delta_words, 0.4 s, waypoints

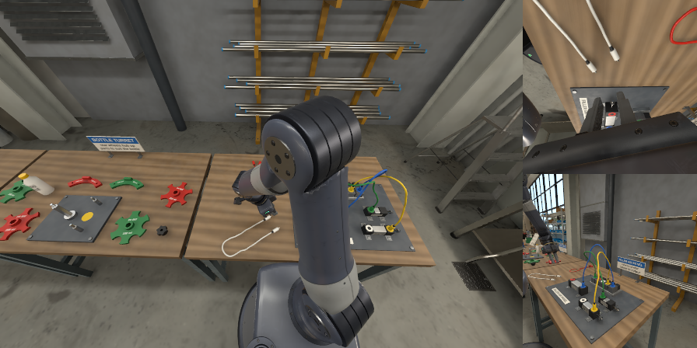R 47 631 345, 42 90 11, -31 3 95, 26. Base. Head 4 50. Camera 767, 0 77 64, 100 0 0

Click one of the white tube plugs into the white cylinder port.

R left 24 down 52 away 18 tipaway 5 ccw 14 tipright 8
